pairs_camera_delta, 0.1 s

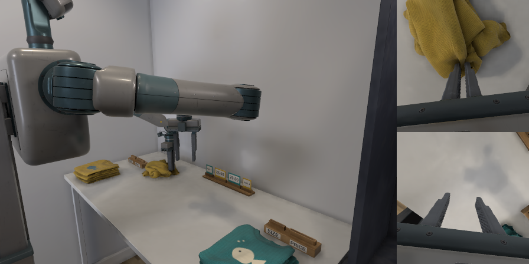R -53 109 1077, 3 98 22, 97 3 -23, 60. L -159 213 1516, 2 98 22, 47 -20 86, 10. Base. Camera 582, -2 -97 -22

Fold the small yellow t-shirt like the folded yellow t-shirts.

R: position x=+0 y=+0 z=+0 | L: position x=+1 y=-1 z=+0 grip=-5 | base forward=+0 left=+0 turn_left=+0.0
